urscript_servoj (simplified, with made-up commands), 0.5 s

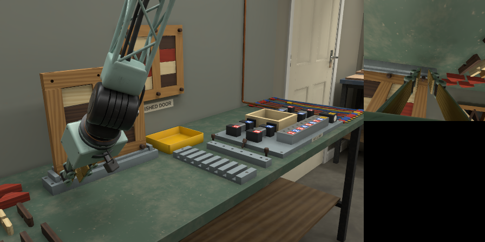R joints -41 52 104 65 -31 -30, 857 503 38, 71 0 -70, 0 100 1, 25. Torso joints 135. Base. Camera 87 803 412, 71 -65 -28, -68 -73 -3
servoj([-0.7083, 0.9106, 1.8176, 1.1273, -0.5359, -0.5252])
rq_move(218)
set_torso([0.135])
set_base([0.000, 0.000, 0.0000])

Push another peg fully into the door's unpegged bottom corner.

servoj([-0.7110, 0.9127, 1.8180, 1.1272, -0.5457, -0.5263])
rq_move(243)
